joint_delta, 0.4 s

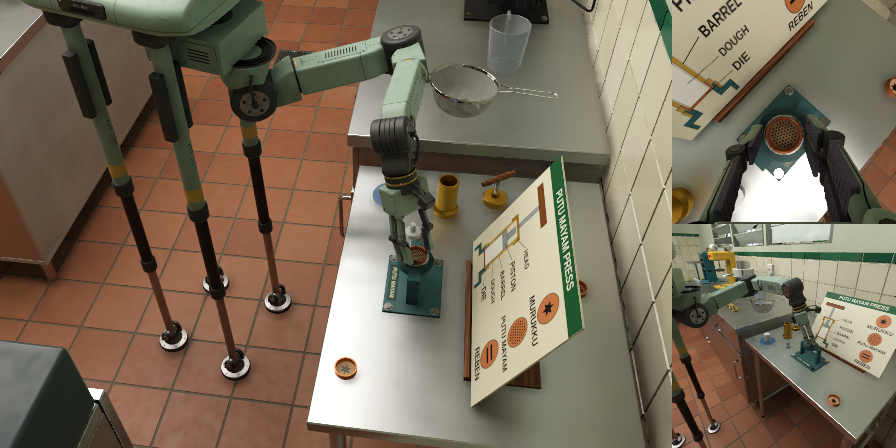R joints -36 101 81 113 93 79 -48, 714 -214 119, 32 -20 -93, -53 -85 0, 49. Torso joints 603. Base. Camera 986 -1131 1131, -31 64 -70, 91 41 -3

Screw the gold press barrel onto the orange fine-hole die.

R497509486495482511502504 B500500500
